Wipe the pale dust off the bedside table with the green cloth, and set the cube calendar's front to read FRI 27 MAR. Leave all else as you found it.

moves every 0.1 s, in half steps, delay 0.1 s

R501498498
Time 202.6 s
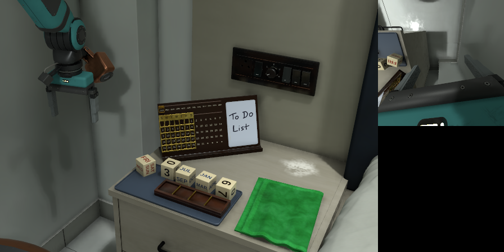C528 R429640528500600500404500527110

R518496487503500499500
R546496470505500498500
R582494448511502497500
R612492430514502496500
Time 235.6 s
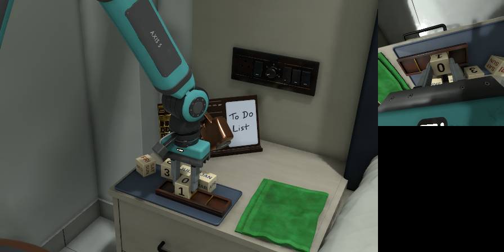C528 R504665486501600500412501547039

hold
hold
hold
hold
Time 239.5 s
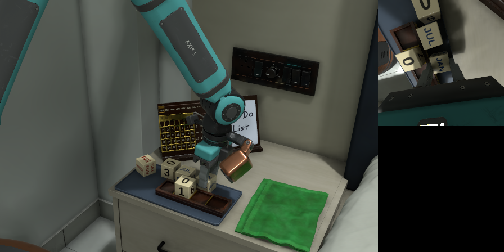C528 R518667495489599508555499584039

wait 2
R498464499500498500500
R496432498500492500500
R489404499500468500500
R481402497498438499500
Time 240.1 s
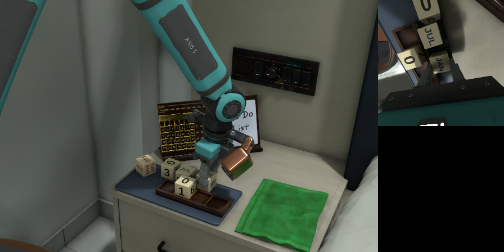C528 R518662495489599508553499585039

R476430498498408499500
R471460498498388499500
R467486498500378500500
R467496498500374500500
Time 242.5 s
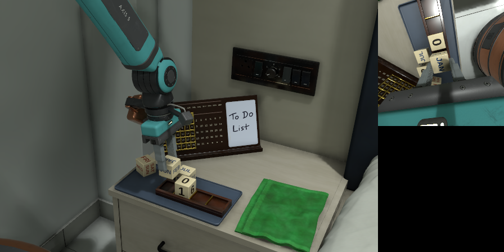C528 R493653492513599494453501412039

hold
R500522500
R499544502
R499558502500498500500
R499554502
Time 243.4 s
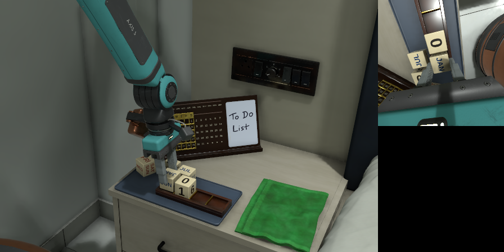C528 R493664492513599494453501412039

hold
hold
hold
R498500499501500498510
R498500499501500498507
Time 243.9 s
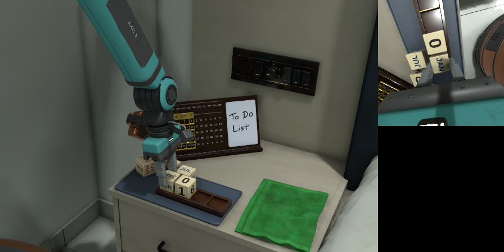C528 R493665492513599494453500411040

hold
hold
hold
hold
R497464501500498500500
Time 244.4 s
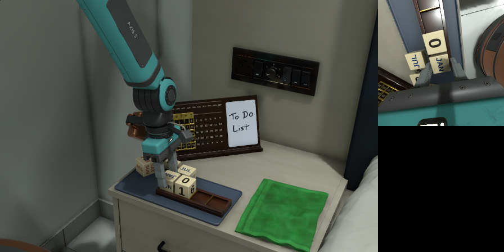C528 R493665492513599494453501411046

R494436506500490500504
R479428527499462497500
R461444547497428496504
R445472568497400494500
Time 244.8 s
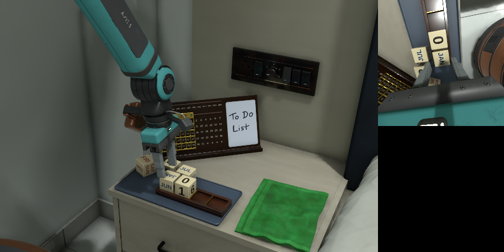C528 R490656497516599496474501403054

R440492579498384492505
R436506582499378493500
R437512580501380494500
R446510567503400495500
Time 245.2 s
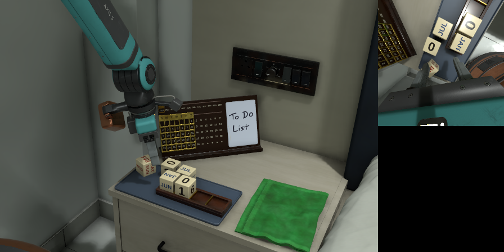C528 R480656509519598507537499407059

R459506551502424496500
R475502530502454496500
hold
hold
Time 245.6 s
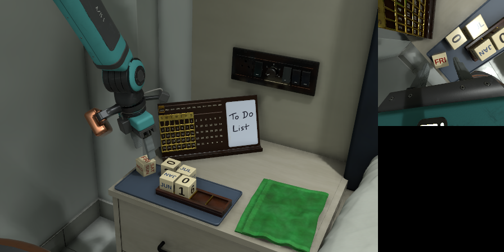C528 R476657514518598512561499420059

hold
hold
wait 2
R501524498500498500500
R503548499500496500500
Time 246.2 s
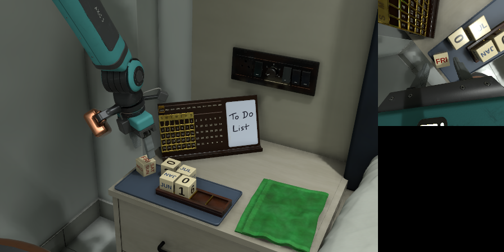C528 R476659514518598513561499421059

R503562499
R501556498
R499536497
hold
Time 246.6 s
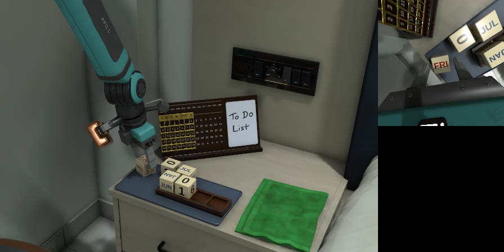C528 R477667514518598513562499422059

hold
R498498499500498500460
R498498499500498500460
R498498499500500500460
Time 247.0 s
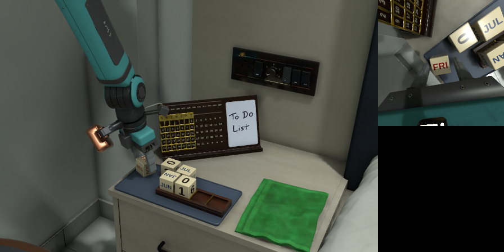C528 R477668514517598513563499422040

R500498500500500500460
hold
hold
hold
R498498499
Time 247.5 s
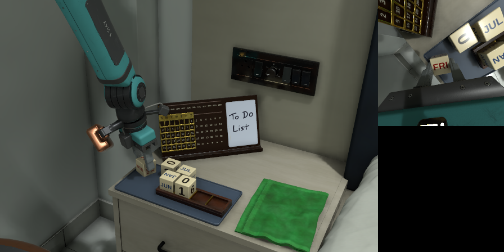C528 R477668514517598513563499422039

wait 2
R497478494500512500500
R493462487502526501500
R486462475502550501500
R481476463500572500500
R477492454500590500500
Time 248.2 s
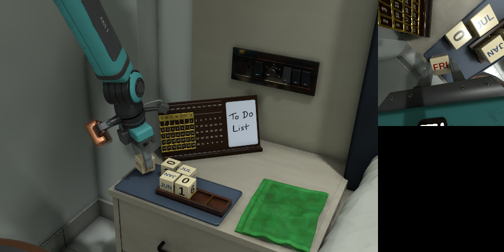C528 R476664512519598511550500413039

R475498448501604498500
R476500444501612498500
R472500442501616498500
R475500448500602500500
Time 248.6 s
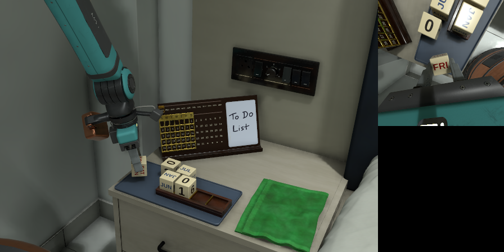C528 R472663504522598500497500400039

R480500457500582500500
R487510473500552500500
R492526485
R497528494500512500500
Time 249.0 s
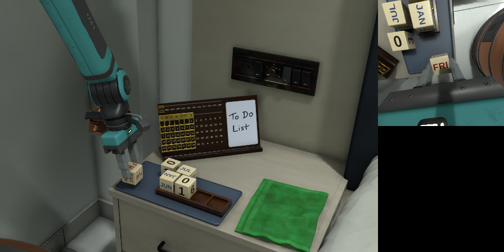C528 R469664498519598491455500410039

hold
R500508500
hold
hold
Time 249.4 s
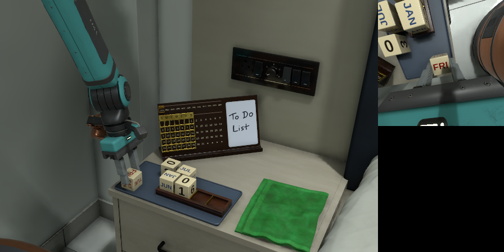C528 R469668498519598490453500412039

R500500500501500498515
hold
hold
R498498499
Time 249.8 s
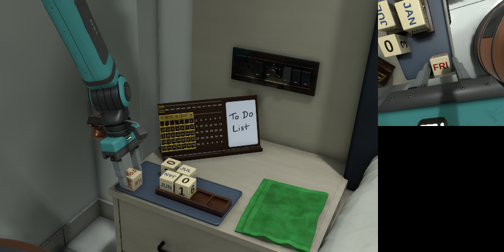C528 R469668498519598490453501412054

hold
hold
R498472499503500506500
R498450499509500514500
R499446497514500528500
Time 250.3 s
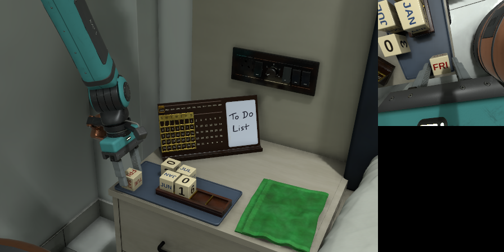C528 R469667498518598491453500412054

R498460499521500541503
R498476499526500553500
R499484502532500558500
R498486504537500563500
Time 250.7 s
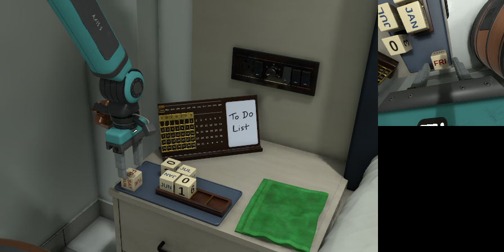C528 R469661497497600501452499412057

R500486504539500566500
R499484506542500570503
R502484505542500570500
R500484504539500564500
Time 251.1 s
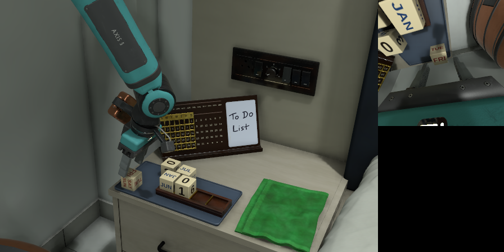C528 R469659497458588522452500412060

R501488503530500550500
R499490502521500534500
R498494499
hold
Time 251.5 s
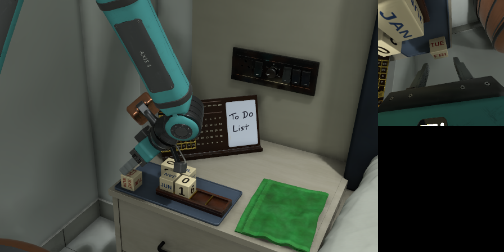C528 R469658498440573533452501412060

hold
hold
hold
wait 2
R498524499
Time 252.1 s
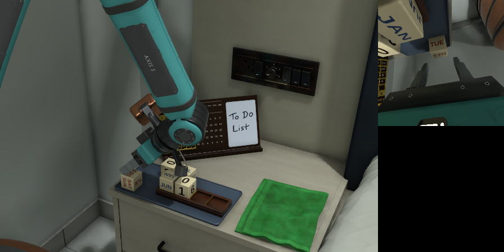C528 R469657498439571534452501412060

R498548499
R498562499
R498556499
R498536499500500500500
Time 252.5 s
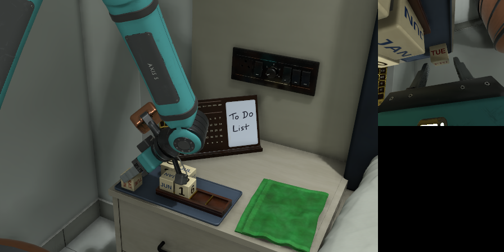C528 R469665498439571534452501412060

hold
hold
R499500497500500500460
R501498498500500500460
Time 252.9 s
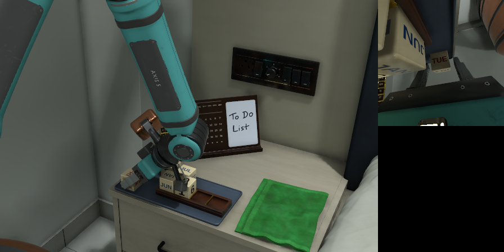C528 R469668498439571534452500412059

R500498500500500500460
R500498500500500500460
hold
R498498499
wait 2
R506472497497506494500
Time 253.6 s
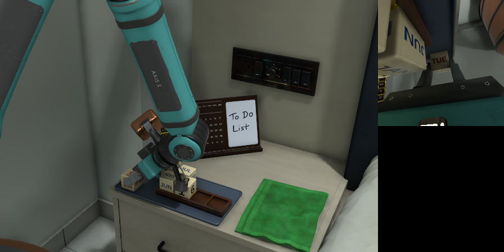C528 R469668498438571534452500412039

R516448491493516487500
R535430485483530473500
R552430475474546464500
R565438471464556456500
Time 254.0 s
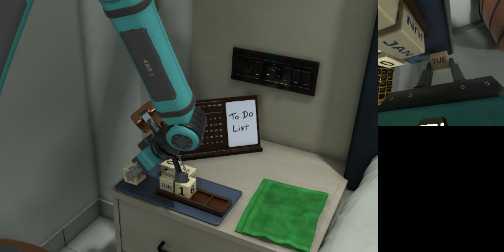C528 R473660496451580535442500419039

R573444469458560455500
R572450471455560458500
R571456472453560461500
R569464473453558466500
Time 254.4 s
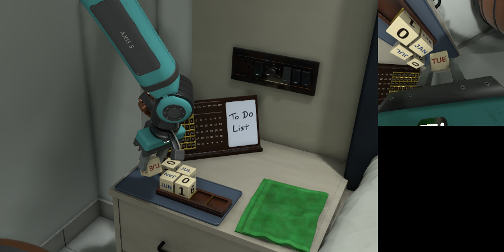C528 R485652491480595525419499442039

R568468475452556470500
R568474475451554474500
R570478474446556478500
R572482471442558481500
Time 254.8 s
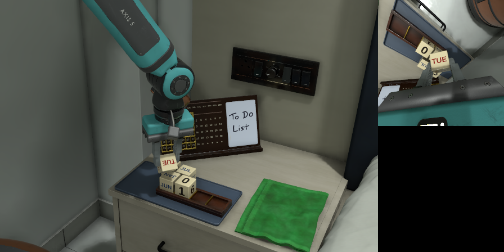C528 R495648487498600503405499469039

R578488469438562485500
R580492468433564489500
R580498468431566497500
R580504468430564504500
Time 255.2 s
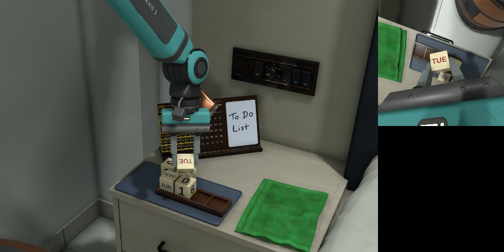C528 R507647482499596470400500502039

R579512467434564510500
R575524470436560514500
R569546473443556517500
R554560479455544517500
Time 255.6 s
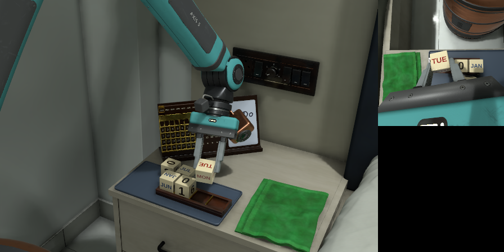C528 R520651477476578442408500539039

R535562485471528512500
R518548492486514506500
R505526496
hold
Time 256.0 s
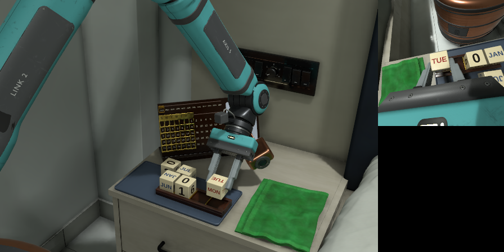C528 R524659476467571438412501547039

hold
hold
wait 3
R502508501
R504520500
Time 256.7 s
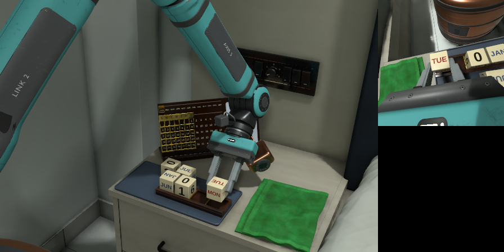C528 R524660476467571438412501547039

R504526500
R503526499
R500520500
R500516500
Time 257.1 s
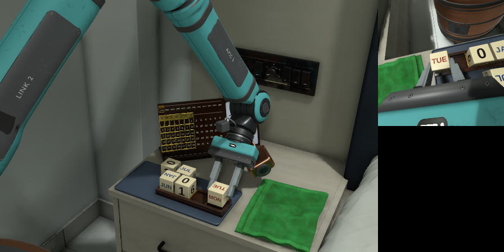C528 R525664476467571438412501547039

R500510500
hold
hold
hold
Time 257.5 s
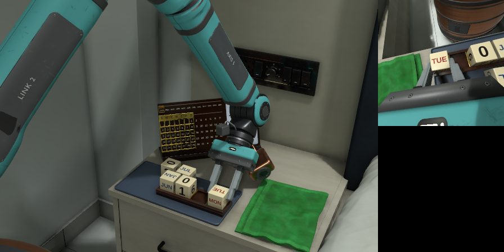C528 R525666476467571438412501547039

R498498499500502500515
hold
hold
hold
hold
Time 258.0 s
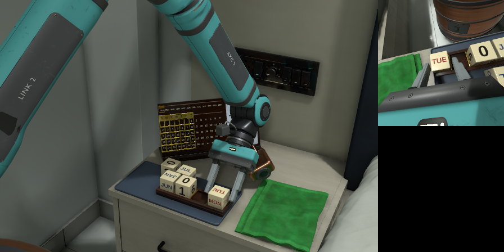C528 R525666476467571438412501548054

hold
R498466499
R496434503501504498500
R486406513507518495500
R472400528512538490500
R457428543519560485500
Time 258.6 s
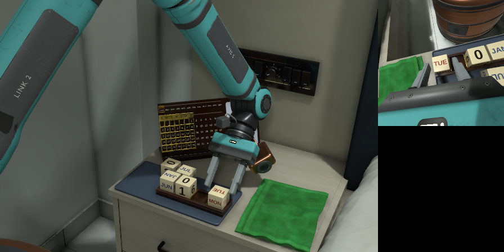C528 R523655478464573442416501554054

R448460556522576480503
R441490564524586476500
R438506569521592473500
R436514570519594469500
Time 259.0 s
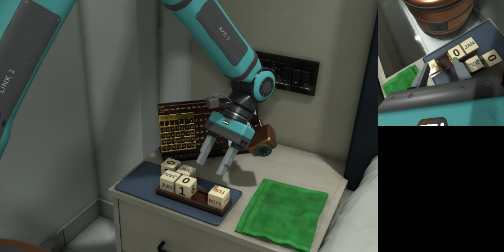C528 R516650486455582465441501580057

R435516572514596465500
R432516573511598463500
R430516576506602463500
R430516576500602462503
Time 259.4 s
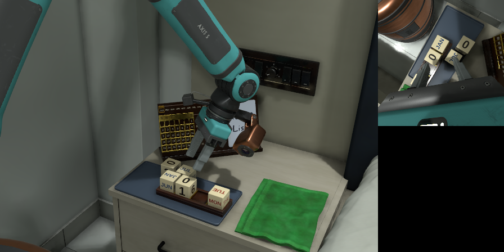C528 R506653497461592494488501599057

R434518573496600461500
R442514562495584468500
R455510546494564477500
R472504528498538487500
